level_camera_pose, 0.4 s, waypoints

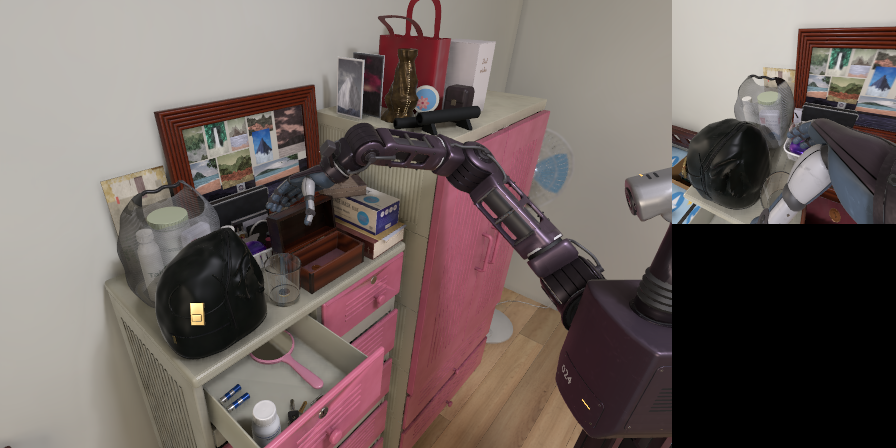R -91 375 712, -39 78 -49, -72 7 69, 81, tips 13 -17 99, 18 96 100, 3 96 102, -11 97 99, -24 94 81. Camera 1688, 1 49 87, 100 -1 0
R477594428461578451428507569081t500500500i500500500m500500500r500500500l500500500

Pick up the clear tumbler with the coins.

R475621429t500499500r500500499
